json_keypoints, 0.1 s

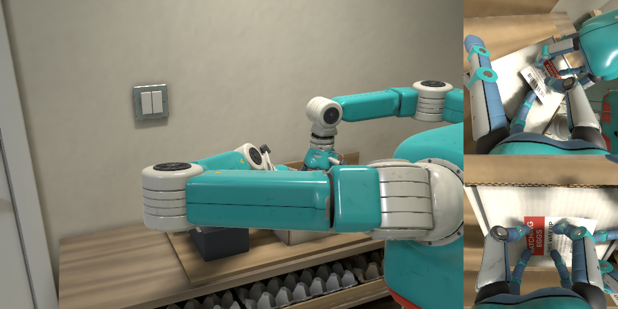R 449 50 955, 3 0 -100, 79 62 2, 52, tips 0 -32 123, 33 0 124, 0 33 123, -31 0 123. L 452 120 971, 14 -81 -57, 10 -56 82, 23, tips 0 17 124, 94 0 110, 0 -20 124, -96 0 109. Camera -304 722 1387, 83 -46 -31, -49 -87 -3
{"right": {"points": [446.4, 49.6, 1074.7, 421.3, 27.9, 953.9, 477.6, 72.3, 955.5], "thumb": [0.0, -32.4, 122.8], "index": [33.3, 0.0, 123.5], "middle": [0.0, 32.7, 123.2], "ring": [-31.4, 0.0, 122.9]}, "left": {"points": [435.2, 217.0, 1039.5, 454.2, 107.7, 988.8, 450.0, 131.8, 953.6], "thumb": [0.0, 16.7, 123.6], "index": [94.3, 0.0, 110.3], "middle": [0.0, -19.5, 124.4], "ring": [-95.9, 0.0, 108.8]}}

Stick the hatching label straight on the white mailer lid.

{"right": {"points": [447.3, 48.8, 1069.8, 420.3, 25.8, 949.4, 478.4, 71.2, 950.2], "thumb": [0.0, -33.0, 122.9], "index": [33.9, 0.0, 123.4], "middle": [0.0, 34.3, 123.9], "ring": [-34.4, 0.0, 124.9]}, "left": {"points": [433.7, 224.1, 1040.1, 452.6, 115.7, 988.1, 448.5, 138.6, 954.8], "thumb": [0.0, 16.8, 123.6], "index": [96.6, 0.0, 108.0], "middle": [0.0, -17.1, 123.0], "ring": [-96.1, 0.0, 108.6]}}
